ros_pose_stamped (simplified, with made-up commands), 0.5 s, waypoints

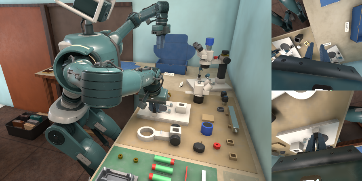R 333 -123 54, 10 43 -90, -98 22 0, 13. L 357 260 252, 0 0 -100, 66 75 0, 22. Base. Camera 325 -852 472, -9 91 -41, 100 10 -1
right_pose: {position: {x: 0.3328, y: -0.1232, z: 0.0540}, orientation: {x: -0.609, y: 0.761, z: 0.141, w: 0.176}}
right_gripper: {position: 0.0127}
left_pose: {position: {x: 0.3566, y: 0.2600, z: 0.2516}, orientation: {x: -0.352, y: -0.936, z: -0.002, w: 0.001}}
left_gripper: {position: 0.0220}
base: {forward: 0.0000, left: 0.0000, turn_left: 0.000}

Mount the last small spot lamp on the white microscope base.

right_pose: {position: {x: 0.3328, y: -0.1232, z: 0.0530}, orientation: {x: -0.609, y: 0.761, z: 0.141, w: 0.175}}
right_gripper: {position: 0.0277}
left_pose: {position: {x: 0.3568, y: 0.2600, z: 0.2515}, orientation: {x: -0.352, y: -0.936, z: -0.002, w: 0.001}}
base: {forward: -0.0001, left: 0.0001, turn_left: 0.000}
